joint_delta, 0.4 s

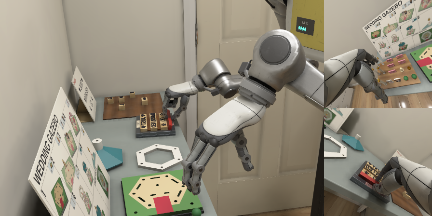R joints -34 14 -4 127 -20 -43 35, 365 -417 42, 30 -17 -94, 88 -32 34, 2, tips 16 38 134, 17 63 135, 7 48 68, -12 46 60. L joints 30 44 -39 134 25 -99 62, 551 200 218, 0 0 -100, -100 0 0, 104, tips 9 10 133, 25 -112 135, 6 -113 135, -11 -113 131. Torso joints 811. Base. Camera 866 688 596, -36 -84 -39, -91 41 -5

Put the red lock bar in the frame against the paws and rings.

R501500500499501499500506t499495500i500505500m500500501r500500501 B500500500
